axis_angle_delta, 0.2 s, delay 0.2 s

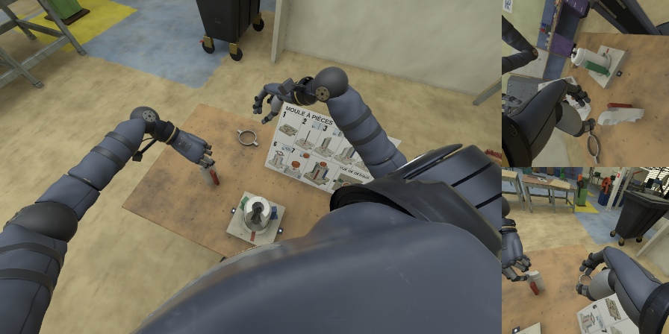R 468 -244 351, 8 42 -90, 100 -1 9, 25, tips 15 27 125, 24 67 126, 6 66 125, -10 40 66, -22 39 60. L 491 -36 209, 16 -37 -92, 90 43 -2, 34, tips 15 -22 124, 24 -71 125, 7 -71 125, -10 -40 66, -22 -39 60. Base. Head -26 62. Camera 108 -28 801, 42 -21 -88, -45 -90 0

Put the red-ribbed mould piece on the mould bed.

right position: 0.0 0.0 0.0; gripper: 2.5; thumb: 0.0 0.0 0.0; index: 0.0 0.0 0.0; middle: 0.0 0.0 0.0; ring: 0.0 0.0 0.0; little: 0.0 0.0 -0.1
left position: 0.9 0.5 -0.8; rotation: -0.51 -0.67 -0.54 2.6; gripper: 3.4; thumb: 0.0 0.0 0.0; index: 0.0 0.0 0.0; ring: 0.0 0.0 0.0; little: 0.0 0.0 -0.1
head: 0.0 -0.1
